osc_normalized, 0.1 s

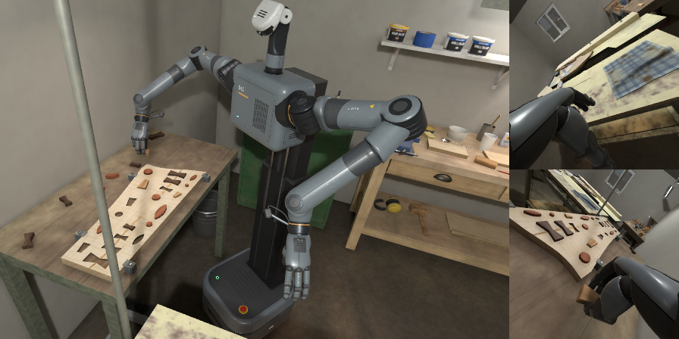R 338 -522 913, -1 0 -100, 64 77 0, 22, tips 17 28 123, 25 66 125, 6 66 124, -13 41 58. L 322 456 984, 1 0 -100, -60 -80 0, 96, tips 17 13 122, 29 -106 123, 6 -107 125, -18 -107 121. Base. Camera 832 809 1725, -57 -62 -54, -77 63 11

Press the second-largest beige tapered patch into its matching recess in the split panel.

[0.076, 0.126, 0.001, 0.005, 0.000, 0.156, 0.86, 0.000, 0.000, 0.000, 0.000, 0.000, 0.000, 0.000, 0.000, 0.000, -0.001, 0.006, -0.008, 0.000, 0.000, 0.000, 0.000, 0.000, 0.000, -1.00, 0.000, 0.000, 0.000, 0.000, 0.000, 0.000, 0.000, 0.000, 0.000, 0.000, 0.000, 0.000, 0.000, 0.000, 0.000]
